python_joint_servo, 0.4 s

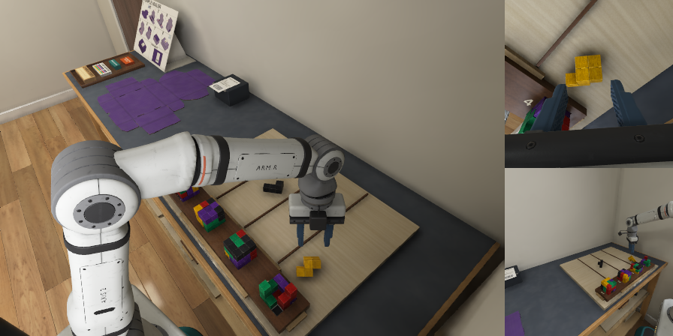R joints 26 12 101 -8 71 -59, 462 -227 115, -11 -9 -99, 58 -81 1, 47. Torso joints 289. Camera 88 -397 725, 54 49 -69, 62 -78 -6
arm.servo_j([0.451, 0.206, 1.759, -0.135, 1.243, -1.025])
arm.gripper.move(0.047)
torso.move(0.289)

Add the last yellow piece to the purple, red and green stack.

arm.servo_j([0.463, 0.232, 1.826, -0.131, 1.150, -1.027])
